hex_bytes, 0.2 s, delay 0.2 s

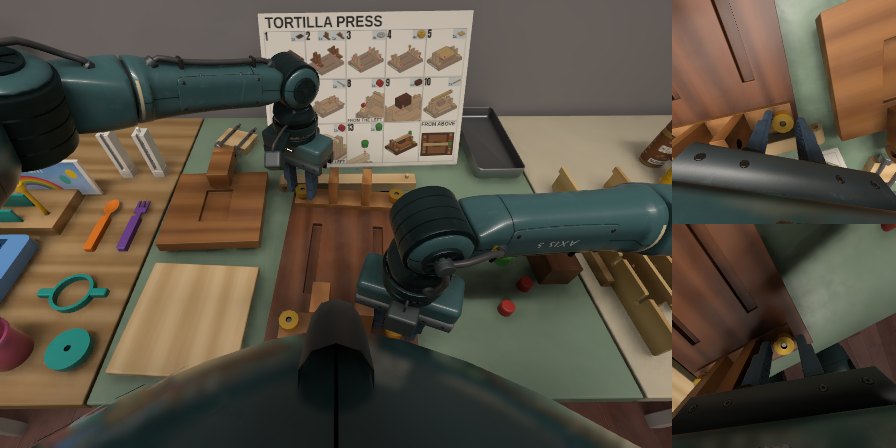R 82 436 177, 0 100 0, 94 0 -34, 35. L -64 440 444, -1 100 0, -86 -1 50, 32. Base. Head 0 51. Camera 503, 0 78 63, 100 0 0

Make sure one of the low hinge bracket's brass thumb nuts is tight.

800800800800800800B607FE803783800800800B51800800800800800
